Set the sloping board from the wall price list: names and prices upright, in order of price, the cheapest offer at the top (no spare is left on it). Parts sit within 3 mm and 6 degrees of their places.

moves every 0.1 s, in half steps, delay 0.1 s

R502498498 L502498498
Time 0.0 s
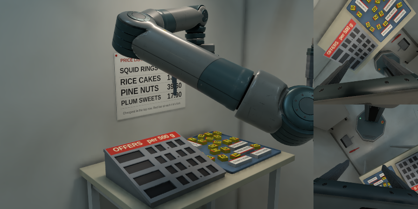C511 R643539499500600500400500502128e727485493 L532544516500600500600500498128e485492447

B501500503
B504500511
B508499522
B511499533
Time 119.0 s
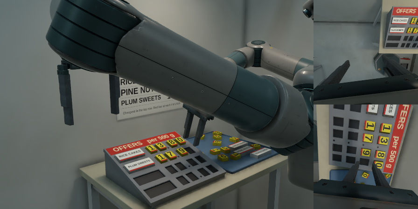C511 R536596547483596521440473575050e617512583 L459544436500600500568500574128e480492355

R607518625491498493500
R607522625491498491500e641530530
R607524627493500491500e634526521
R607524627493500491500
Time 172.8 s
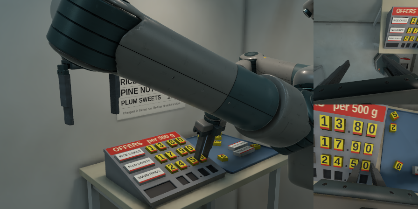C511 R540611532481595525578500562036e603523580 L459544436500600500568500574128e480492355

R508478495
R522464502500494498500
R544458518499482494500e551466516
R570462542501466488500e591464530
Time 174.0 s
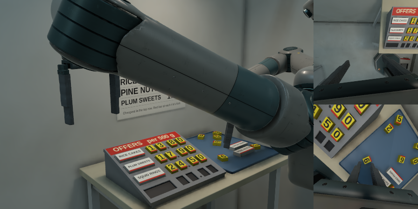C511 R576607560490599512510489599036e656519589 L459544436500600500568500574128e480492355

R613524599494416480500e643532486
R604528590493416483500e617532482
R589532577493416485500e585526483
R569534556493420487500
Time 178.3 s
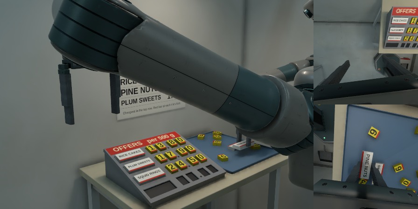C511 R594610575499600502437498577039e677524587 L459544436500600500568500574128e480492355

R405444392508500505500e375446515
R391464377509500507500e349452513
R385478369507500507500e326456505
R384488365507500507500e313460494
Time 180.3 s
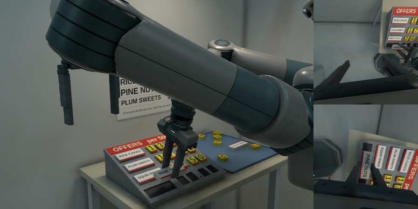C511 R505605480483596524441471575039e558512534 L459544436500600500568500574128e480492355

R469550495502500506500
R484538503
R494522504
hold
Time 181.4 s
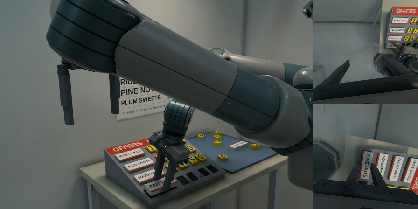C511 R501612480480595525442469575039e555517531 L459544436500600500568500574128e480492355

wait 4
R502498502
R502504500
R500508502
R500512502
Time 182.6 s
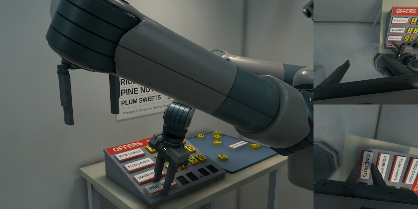C511 R501615480480595525442469575039e554519531 L459544436500600500568500574128e480492355

hold
hold
hold
R502498500
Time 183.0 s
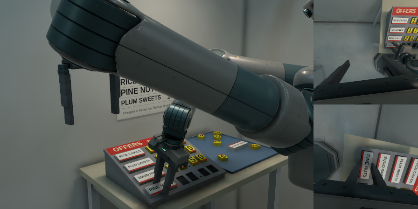C511 R500616480481595525441469575039e554518531 L459544436500600500568500574128e480492355

hold
hold
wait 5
R502498500500500500511
hold
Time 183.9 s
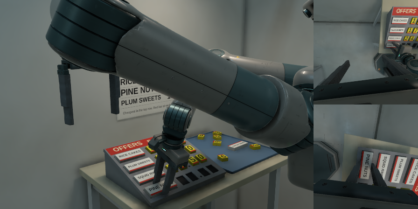C511 R500616480481595525442469575050e554518531 L459544436500600500568500574128e480492355

hold
R506490498
R508476495
R520458500498506502500
R537444511496514502500
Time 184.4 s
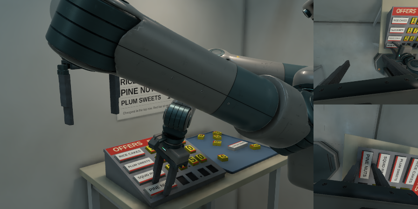C511 R501614480481595525442469575050e555516531 L459544436500600500568500574128e480492355

R563442537492526503500
R588450565488538505500
R608466593484546505500
R620482612484550505500e599484628
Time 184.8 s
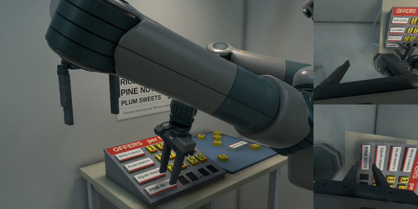C511 R510606486482596523453471584050e563511542 L459544436500600500568500573128e480492355

R625494622484552505500e614490633
R627502626484554503500e623500628
R627506628484554503500e637508627
R627508628484554503500e649512620
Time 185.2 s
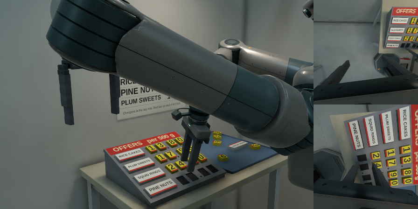C511 R526604502484597520476476594050e577509558 L459544436500600500568500574128e480492355

R627508628486554503500
R627508630486554501500
R627506628486554501500e682522591
R627508628486554501500e693524578
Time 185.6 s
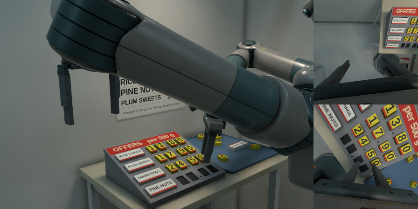C511 R548606525487598516508485599050e609512580 L459544436500600500568500574128e480492355

R627506628488554501500e702522563
R625506628488554499500e703528547
R627506628488554499500e707532531
R625506628490554499500e702534515
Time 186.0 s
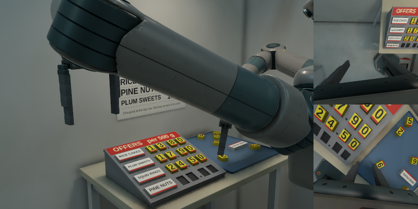C511 R567607545490599511536493593050e641516589 L459544436500600500568500574128e480492355

R625508628490554499500e697536500
R625508626490554499500e689538486
R625508626490554497500e673538475
R625506626492556497500
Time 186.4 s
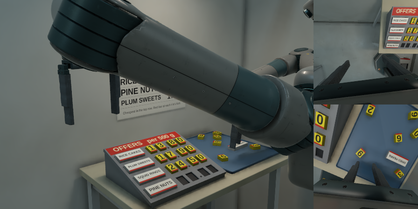C511 R586608565493600507561498579050e672522588 L459544436500600500568500574128e480492355

R621510622492556497500
R614514615492556497500
R601518600494554495500
R583524581494554495500
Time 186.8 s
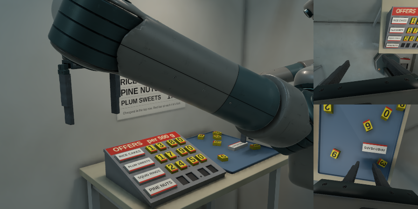C511 R605610584496600503582501557050e693529582 L459544436500600500568500574128e480492355

R561530557494550495500
R537532533496542494500
R519526516498530496500
hold
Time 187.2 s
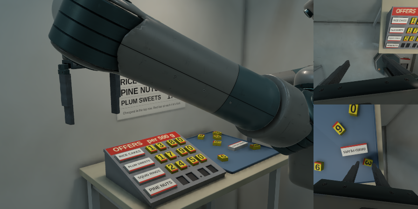C511 R614615593499600500594501534050e697532580 L459544436500600500568500574128e480492355

hold
hold
hold
hold
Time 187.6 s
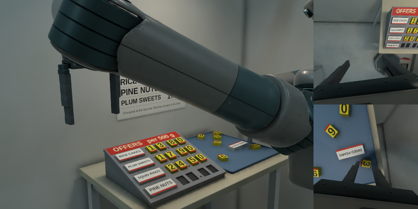C511 R615616593500600500596500529050e697532580 L459544436500600500568500574128e480492355

hold
R500498498
R500498496
hold
hold
R500498498
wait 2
R502510500500502500500e494494502
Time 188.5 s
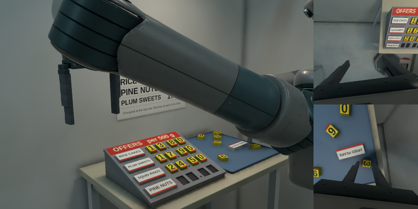C511 R614616593500600500596500529050e697532580 L459544436500600500568500574128e480492355

R502522502
R502530502
R502530500500502500500
R502520500
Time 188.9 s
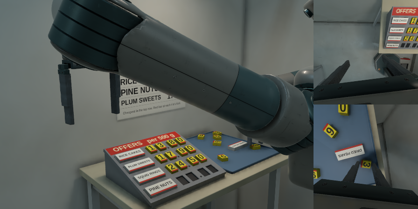C511 R614620593500600500596500528050e696532580 L459544436500600500568500574128e480492355

hold
hold
hold
hold
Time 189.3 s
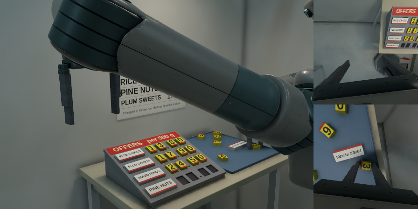C511 R614622593500600500596500528050e696532580 L459544436500600500568500574128e480492355

R502498498500500500484
hold
hold
hold
R500490498500500500494
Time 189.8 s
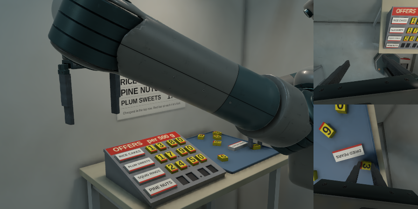C511 R614622593500600500596500528039e696532580 L459544436500600500568500574128e480492355

R500474498
R493454491
R482436477
R460430451502494502500
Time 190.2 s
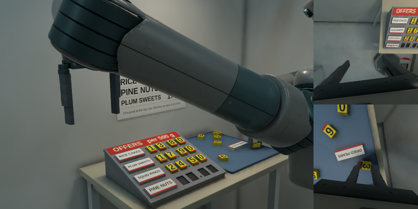C511 R614618593500600500596500528039e696532580 L459544436500600500568500574128e480492355

R435436423502482502500e448466520
R413448399504466504500e422460529
R400462384506450503500e392452533
R393474375508438503500
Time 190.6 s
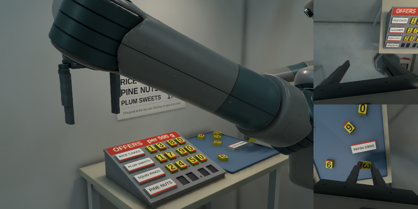C511 R602608579499600503591500541039e686525584 L459544436500600500568500574128e480492355

R391482373508432503500
R391486371510430503500
R391488371510430505500e335460518
R391488369510428505500e320460505
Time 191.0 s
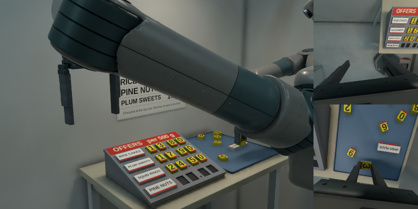C511 R584605560496600508570497571039e663519589 L459544436500600500568500574128e480492355

R391490371512428503500e311460494
R391490369512428501500e302464481
R389490371514430501500e298466465
R389488371514430499500e299470449
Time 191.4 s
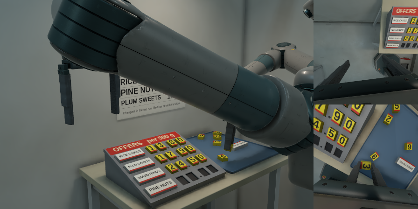C511 R567604540492599512538492592039e632512587 L459544436500600500568500574128e480492355

R389488371514430499500e304474432
R391488371516430497500e313476421
R391488371516430497500e322476407
R391490371518430496500e331480394
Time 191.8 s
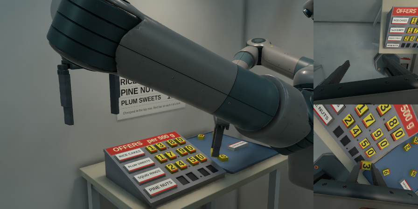C511 R549602520488598517501483599039e601508575 L459544436500600500568500574128e480492355

R389494371518430496500e342484385
R391502379518430496500e358492382
R396514388520432494500
R408532411518436495500
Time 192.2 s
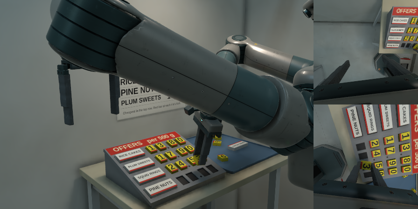C511 R531602501484596522465474590039e577505557 L459544436500600500568500574128e480492355

R427550442516446495500
R449556472512460497500
R471550494
R486536503
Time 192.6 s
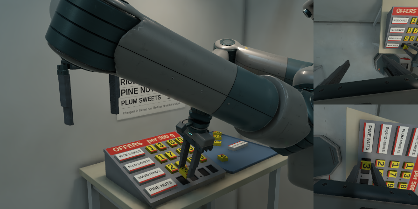C511 R522609494482595525444469577039e568509548 L459544436500600500568500574128e480492355

hold
R500508502500498500500
hold
hold
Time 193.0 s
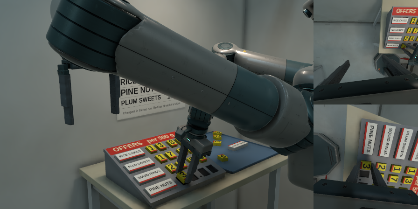C511 R520613495481595524441469575039e566513548 L459544436500600500568500574128e480492355

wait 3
R504498502
hold
hold
R504498502
hold
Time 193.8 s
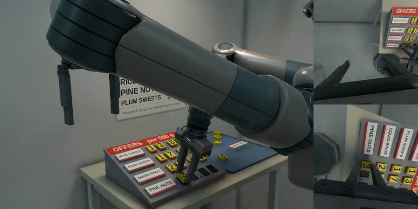C511 R521613495481595524441469575039e567513548 L459544436500600500568500574128e480492355

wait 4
R502500502
R500504502
R500510504
R500512504
R500514504
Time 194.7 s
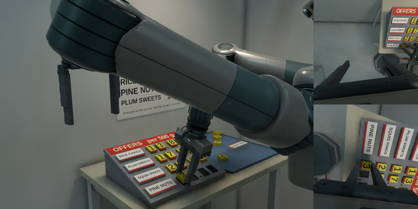C511 R520614495481595524441469575039e567514548 L459544436500600500568500574128e480492355

R500510502
R500506502
hold
hold
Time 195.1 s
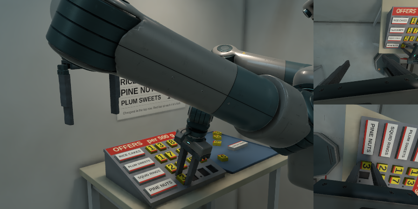C511 R520616496481595524441469575039e566515548 L459544436500600500568500574128e480492355

hold
R502498500500500500510
R502498500500500500508
hold
hold
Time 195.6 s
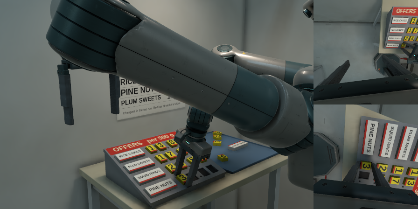C511 R520616496481595524441469575047e566515548 L459544436500600500568500574128e480492355

R506490498
R508476495
R518456500500496498500
R533440511499486494500
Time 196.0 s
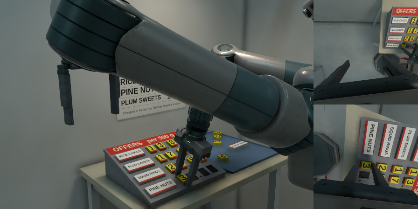C511 R521613495481595524441469575047e567513548 L459544436500600500568500574128e480492355

R553436538499474490500e558448545
R572444572499462486500e591452579
R587458603498454482500e617464599
R593474623498448480500e636480611
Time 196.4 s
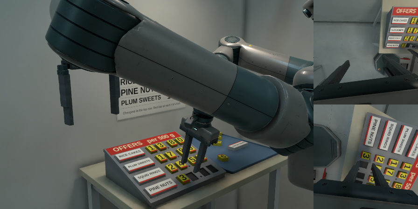C511 R528605502483596522430473566047e574507554 L459544436500600500568500573128e480492355

R595486630496446480500e650494610
R593494633496446480500e655504603
R593496633496444482500e662510593
R593498633496444482500e663514581
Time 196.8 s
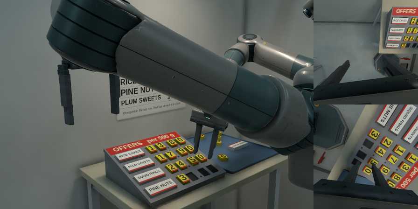C511 R544603525488598515410483540047e603505575 L459544436500600500568500574128e480492355

R594500635495444484500e666520568
R594504635495444484500e665526558
R591514631493444485500e656534547
R587528623493444485500e635538535
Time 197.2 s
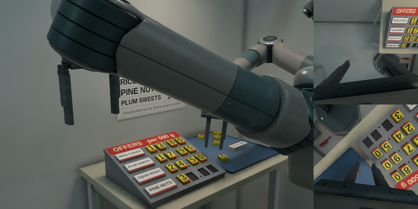C511 R558603546492599508401492511047e630508585 L459544436500600500568500574128e480492355

R573542602493444487500
R554558574493442489500
R536562545493446491500
R520554522493454493500
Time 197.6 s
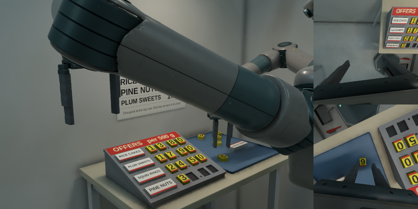C511 R568611559497600502402498481047e644515589 L459544436500600500568500574128e480492355

R511540507496466494500
hold
hold
hold
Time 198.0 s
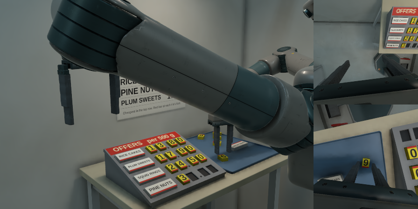C511 R569616560500600500406500467047e643518589 L459544436500600500568500574128e480492355

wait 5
R500498498
hold
hold
hold
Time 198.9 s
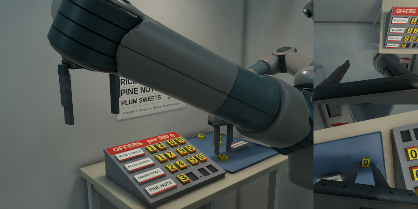C511 R569616560500600500406500467047e643518589 L459544436500600500568500574128e480492355

hold
R502500500500500500493
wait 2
R502498500
R504504498
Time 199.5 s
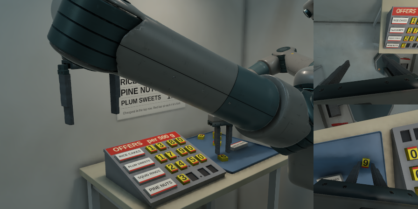C511 R569616560500600500406500467040e643519589 L459544436500600500568500574128e480492355

R504516498
R506526496500502500500
R504530498
R504526498
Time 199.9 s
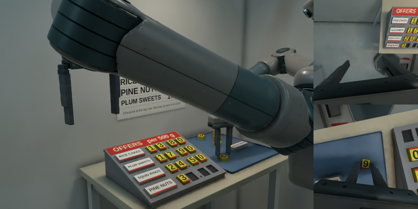C511 R569619560500600500405500467040e643520590 L459544436500600500568500574128e480492355

hold
hold
hold
hold
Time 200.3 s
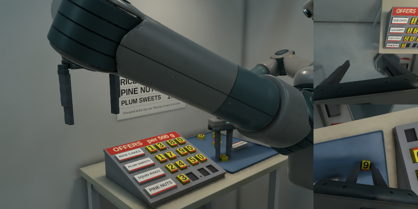C511 R569622560500600500405500468040e642522590 L459544436500600500568500574128e480492355

R502498500500500500484
hold
hold
hold
R502496498500500500494
